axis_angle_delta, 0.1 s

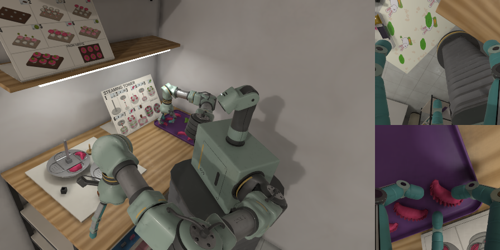R -32 -737 841, 0 0 -100, 86 -52 0, 45, tips 0 -31 132, 26 16 133, -27 15 132. L 450 50 1105, 0 0 -100, 0 -100 0, 142, tips 0 82 147, 71 -41 147, -71 -41 147. Base. Camera 522 495 1721, -43 -72 -55, -89 43 13

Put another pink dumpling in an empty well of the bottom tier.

right position: -0.1 -0.2 -1.7; rotation: 0.15 0.12 -0.98 1.5; gripper: 4.6; thumb: 0.0 0.1 0.0; index: -0.1 -0.1 0.0; middle: 0.0 0.0 0.0
left position: 0.0 0.0 0.0
